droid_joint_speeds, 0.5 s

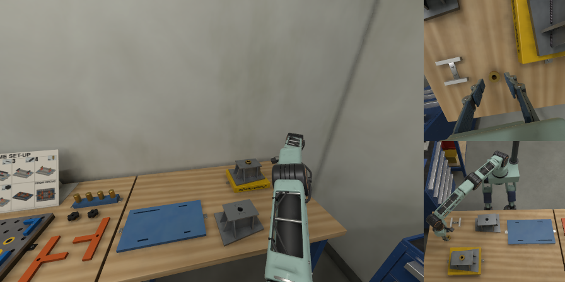R joints 34 68 -21 31 19 83 -134, 567 -440 927, -1 0 -100, 100 0 -1, 56. Torso joints 340. Base. Camera 10 112 1510, 88 -23 -41, -25 -97 0

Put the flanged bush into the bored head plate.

[0.00, 0.01, 0.01, 0.03, 0.00, -0.04, 0.00, 0.59, 0.000, 0.000, 0.000, 0.000]
